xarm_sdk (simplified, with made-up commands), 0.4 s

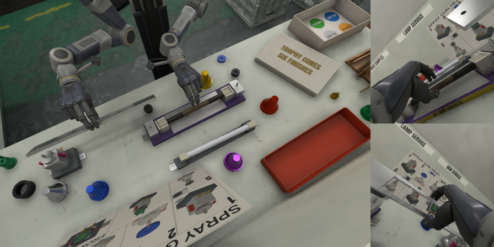R 456 -296 166, 70 12 -71, 70 12 71, 56, tips 15 11 124, 23 82 126, 6 82 125, -11 43 56, -22 42 51. L 431 41 72, 64 12 -76, -75 -13 -65, 30, tips 15 -25 124, 24 -69 125, 6 -70 125, -10 -40 66, -21 -39 60. Base. Camera 785 -65 697, -40 7 -92, 30 95 -5
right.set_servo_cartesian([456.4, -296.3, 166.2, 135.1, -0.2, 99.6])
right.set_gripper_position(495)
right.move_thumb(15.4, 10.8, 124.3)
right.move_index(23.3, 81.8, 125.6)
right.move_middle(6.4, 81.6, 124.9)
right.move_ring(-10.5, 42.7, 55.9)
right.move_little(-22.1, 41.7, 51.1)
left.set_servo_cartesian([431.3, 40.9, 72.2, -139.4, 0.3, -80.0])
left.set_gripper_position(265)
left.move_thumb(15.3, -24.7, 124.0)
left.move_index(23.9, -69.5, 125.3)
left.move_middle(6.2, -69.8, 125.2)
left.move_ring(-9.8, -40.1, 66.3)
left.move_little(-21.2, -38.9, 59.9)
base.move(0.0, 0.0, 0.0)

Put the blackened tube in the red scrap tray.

right.set_servo_cartesian([457.2, -295.0, 166.4, 135.1, -0.2, 99.6])
right.set_gripper_position(366)
right.move_thumb(16.1, 27.2, 122.3)
right.move_index(23.5, 76.4, 124.7)
right.move_middle(6.3, 74.3, 123.4)
right.move_ring(-10.7, 42.8, 55.6)
right.move_little(-21.6, 41.8, 51.2)
left.set_servo_cartesian([445.4, 43.9, 51.1, -135.4, -0.1, -80.0])
left.set_gripper_position(267)
left.move_thumb(15.4, -24.5, 124.1)
left.move_index(23.3, -69.4, 125.5)
left.move_middle(6.1, -69.9, 125.3)
left.move_ring(-9.8, -39.8, 66.2)
left.move_little(-21.0, -38.9, 60.0)
base.move(-0.2, 0.1, 0.0)
